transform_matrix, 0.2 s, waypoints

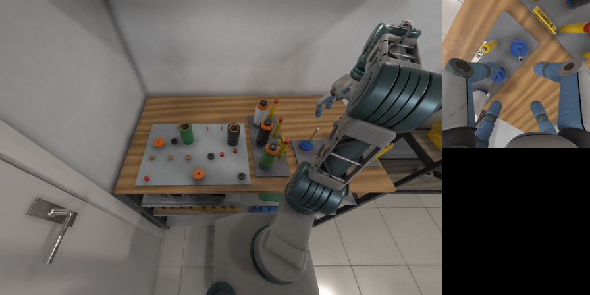R 514 -246 212, 1 0 -100, 100 -4 1, 79, tips 0 -49 157, 50 0 158, 0 49 158, -50 0 158. Base. Head 2 55. Camera 12 165 686, 57 2 -82, 3 -100 0
matrix: 0.037 0.999 0.007 0.514 0.999 -0.037 -0.004 -0.246 -0.004 0.007 -1.000 0.212; gripper: 0.079; thumb: 0.000 -0.049 0.157; index: 0.050 0.000 0.158; middle: 0.000 0.049 0.158; ring: -0.050 0.000 0.158
base: 0.000 0.000 0.000
head: 0.033 0.960

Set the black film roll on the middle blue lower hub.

matrix: 0.054 0.999 0.001 0.515 0.999 -0.054 0.000 -0.192 0.000 0.001 -1.000 0.211; gripper: 0.080; thumb: 0.000 -0.050 0.157; index: 0.050 0.000 0.157; middle: 0.000 0.050 0.158
